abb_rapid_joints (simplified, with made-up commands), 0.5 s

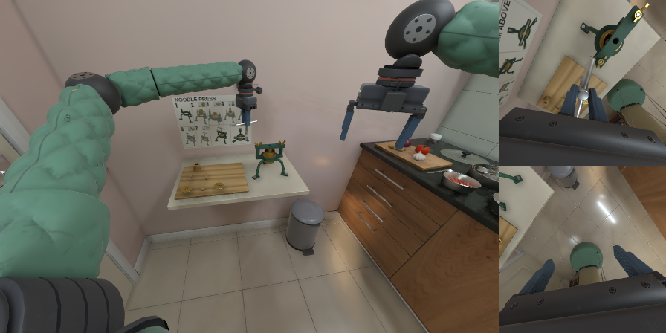R joints 112 39 -84 115 114 -100 79, 616 -80 362, 0 0 -100, 0 -100 0, 110. L joints 114 50 -105 89 105 -94 2, 844 368 271, 0 0 -100, -57 -82 0, 21. Torso joints 565. Camera 144 38 534, 76 34 -55, 41 -91 0
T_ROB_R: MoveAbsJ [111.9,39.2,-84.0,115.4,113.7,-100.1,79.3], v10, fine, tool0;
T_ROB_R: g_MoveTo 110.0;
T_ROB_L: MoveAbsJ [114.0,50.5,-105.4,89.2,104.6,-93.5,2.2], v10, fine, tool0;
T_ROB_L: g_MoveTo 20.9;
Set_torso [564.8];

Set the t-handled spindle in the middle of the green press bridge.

T_ROB_R: MoveAbsJ [111.9,39.1,-84.0,115.5,113.8,-100.1,79.4], v10, fine, tool0;
T_ROB_L: MoveAbsJ [111.1,40.5,-103.3,83.4,105.2,-92.3,-14.9], v300, fine, tool0;
T_ROB_L: g_MoveTo 0.0;
